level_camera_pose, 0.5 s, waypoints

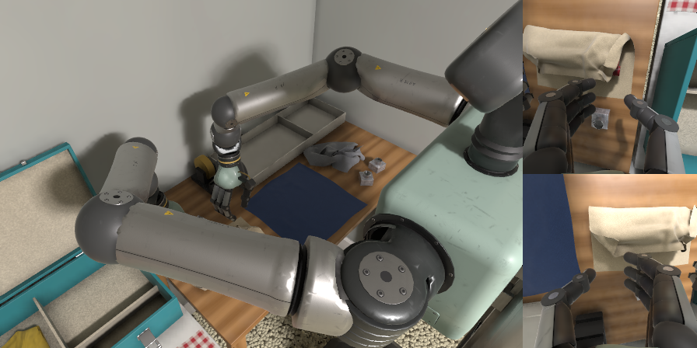R -92 799 700, 5 97 -22, -71 -12 -69, 41, tips 0 -30 145, 23 29 147, 0 29 147, -23 29 147. L -223 801 578, 24 97 -1, -70 17 -69, 42, tips 0 31 145, 23 -29 147, 0 -29 147, -23 -29 147. Base. Camera 886, -2 69 72, 100 3 0
R477700425505597478429488431041t500500500i500500500m500500500r500500500 L444700395524597499430517431042t500500500i500500500m500500500r500500500 B500500500

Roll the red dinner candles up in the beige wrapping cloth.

R479701429502599488428493431050t500497500i500503500m500503500r500503500 L443704399511599506429512430050t500503500i500497500m500497500r500497500
